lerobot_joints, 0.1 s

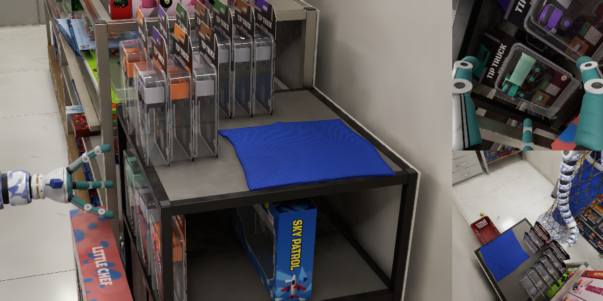R joints -82 7 -1 14 -92 -30 -76, 520 295 692, 99 -14 0, 1 0 -100, 142, tips 0 -89 143, 77 44 143, -77 45 143. Torso joints 495. Camera 344 -1243 1472, 26 87 -41, 96 -29 1
{"j1.pos": -81.9, "j2.pos": 7.1, "j3.pos": -0.8, "j4.pos": 13.6, "j5.pos": -91.6, "j6.pos": -30.4, "j7.pos": -75.6, "grip.pos": 100, "thumb_x.pos": 0.0, "thumb_y.pos": -88.9, "thumb_z.pos": 142.5, "index_x.pos": 76.8, "index_y.pos": 44.5, "index_z.pos": 143.1, "middle_x.pos": -76.7, "middle_y.pos": 44.6, "middle_z.pos": 142.5, "t1.pos": 494.8}

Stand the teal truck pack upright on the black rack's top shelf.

{"j1.pos": -82.2, "j2.pos": 7.0, "j3.pos": -0.7, "j4.pos": 13.9, "j5.pos": -91.3, "j6.pos": -30.5, "j7.pos": -76.4, "grip.pos": 100, "thumb_x.pos": 0.0, "thumb_y.pos": -88.8, "thumb_z.pos": 142.6, "index_x.pos": 76.7, "index_y.pos": 44.9, "index_z.pos": 143.1, "middle_x.pos": -76.6, "middle_y.pos": 44.1, "middle_z.pos": 142.8, "t1.pos": 476.5}
